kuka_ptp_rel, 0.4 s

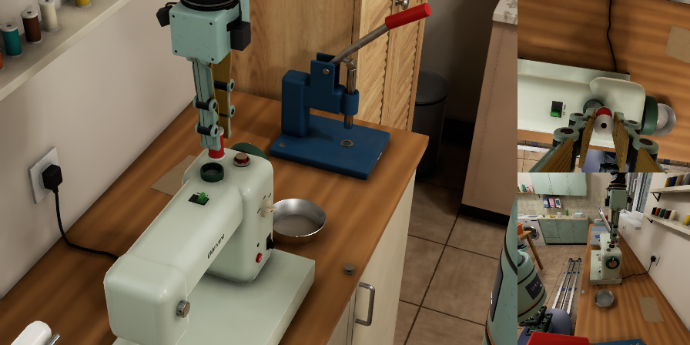R joints -14 21 118 -1 40 14, 629 143 363, 0 -1 -100, 0 -100 1, 27. Torso joints 275. Base. Camera 70 1213 1165, 33 -73 -59, -91 -41 0

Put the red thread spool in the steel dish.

PTP_REL {A1 -0.07, A2 0.02, A3 -0.02, A4 -0.04, A5 0.01, A6 0.10}
GRIP(0.1)
SET_base({forward 0.0, left -86.2, turn_left -0.01})
